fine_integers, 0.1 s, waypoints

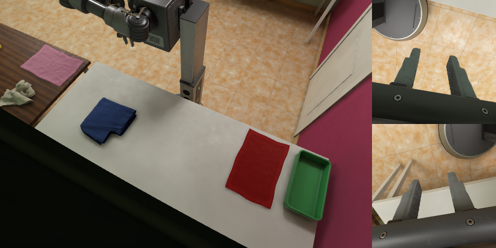R 322 -38 281, -1 0 -100, -100 0 1, 39. L 322 99 280, 0 0 -100, 100 0 0, 40. Base. Camera -514 935 1272, 20 -41 -89, -90 -45 1
32245,-3789,28068,22143,-22223,-46,3912,32158,9917,27983,-22204,-22205,18,3988,0,0,0

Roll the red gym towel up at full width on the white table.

32009,-3882,28139,22156,-22241,-16,3912,31875,9903,28088,-22371,-22185,-112,3988,-4566,7,-16
